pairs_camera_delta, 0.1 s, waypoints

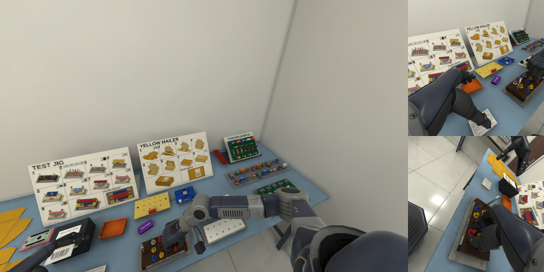R -116 447 548, 0 85 52, -97 13 -22, 9, tips 15 30 124, 15 64 126, 7 44 70, -10 40 62, -22 39 57. L -416 398 435, 53 60 60, 6 68 -73, 96, tips 15 12 123, 21 -106 124, 4 -106 125, -13 -107 122, -28 -104 102. Base. Camera 715, 0 -85 -53

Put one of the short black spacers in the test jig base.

R: position x=+0 y=-9 z=-5 rotation rx=+0.0 ry=+0.0 rz=+0.3 grip=+1 thumb thumb_x=+0 thumb_y=+0 thumb_z=+0 index index_x=+0 index_y=+0 index_z=+0 middle middle_x=-1 middle_y=+0 middle_z=+2 ring ring_x=+0 ring_y=+0 ring_z=+0 little little_x=+1 little_y=+0 little_z=+2 | L: position x=+0 y=+0 z=+0 rotation rx=+0.1 ry=-0.4 rz=+0.2 | base forward=+0 left=+0 turn_left=+0.0
